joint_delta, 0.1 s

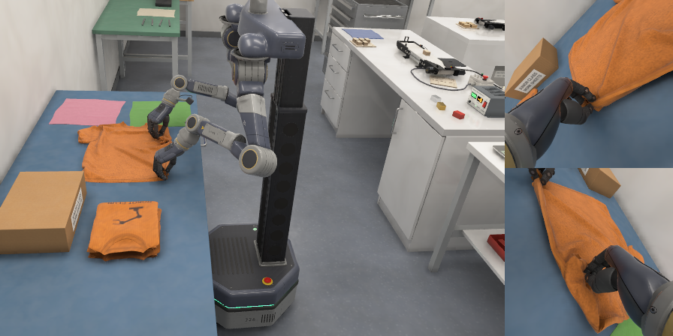R joints 2 -9 -1 112 24 -74 -41, 381 -128 817, 1 1 -100, 77 63 1, 0, tips 13 49 120, 19 57 126, 2 56 125, -12 51 122, -28 53 110. L joints 89 43 -136 120 -4 -66 61, 355 163 815, 1 1 -100, -100 1 -1, 0, tips 16 -51 120, 29 -53 124, 4 -56 125, -12 -50 122, -28 -52 109. Torso joints 610. Base. Camera 319 1609 1727, -17 -84 -52, -99 15 7

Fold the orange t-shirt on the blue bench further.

R499506499500495491505500t507528483i501477490m502488495r500499500l500499500 L498500504496507501497500t504474484i491517492m501511495r500499500l500499500 B500500500
